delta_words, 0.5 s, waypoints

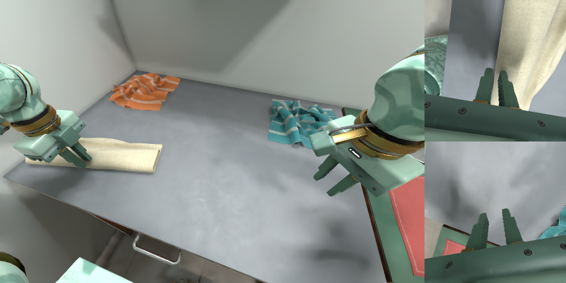R 222 296 146, 0 100 -1, -37 1 93, 24. L -334 362 240, 7 100 -3, 18 1 98, 12. Base. Head 18 50. Camera 1189, 0 77 64, 100 0 0

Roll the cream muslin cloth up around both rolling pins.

R right 0 L right 1 down 4 away 9 tipaway 1 ccw 6 tipleft 4 B500500500
